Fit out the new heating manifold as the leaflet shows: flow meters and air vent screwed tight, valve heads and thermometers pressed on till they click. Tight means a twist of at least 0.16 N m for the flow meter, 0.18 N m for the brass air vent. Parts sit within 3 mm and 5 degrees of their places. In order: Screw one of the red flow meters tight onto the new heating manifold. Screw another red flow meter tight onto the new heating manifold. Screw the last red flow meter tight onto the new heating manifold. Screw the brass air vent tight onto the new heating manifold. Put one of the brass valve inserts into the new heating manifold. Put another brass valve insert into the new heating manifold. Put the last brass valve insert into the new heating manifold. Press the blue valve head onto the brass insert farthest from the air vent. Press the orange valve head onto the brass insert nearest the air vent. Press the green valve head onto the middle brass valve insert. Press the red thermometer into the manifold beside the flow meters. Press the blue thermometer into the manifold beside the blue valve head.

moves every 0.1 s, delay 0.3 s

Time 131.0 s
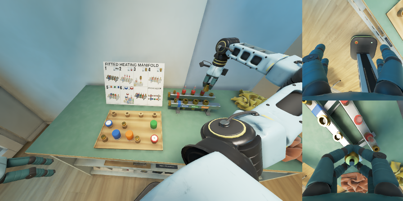C544 R590588376499600499565501576000t520496629i519507629m481504629r481493629e603537300 L415584257500600500575500566111t519566631i519434631m481434631r481566631e386556192 E459544

R528530517501490498500
R516525510501493499500
R506515504
R502507501500498499500
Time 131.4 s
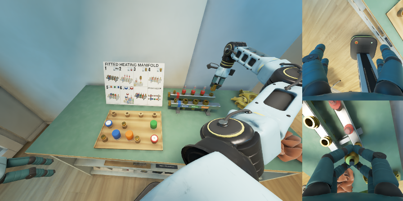C544 R605594384499600500553501585000t520496629i519507629m481504629r481493629e600541308 L415584257500600500575500566111t519566631i519434631m481434631r481566631e386556192 E459544

R500502499
hold
hold
hold
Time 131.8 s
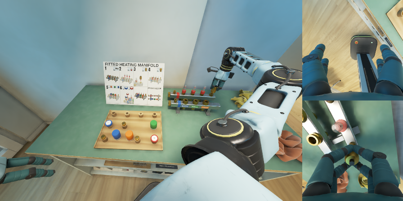C544 R609601387499600500547500588000t520496629i519507629m481504629r481493629e598544311 L415584257500600500575500566111t519566631i519434631m481434631r481566631e386556192 E459544

hold
R499500499
R499501499
R500503499
R500505498
R500506498
R500506498
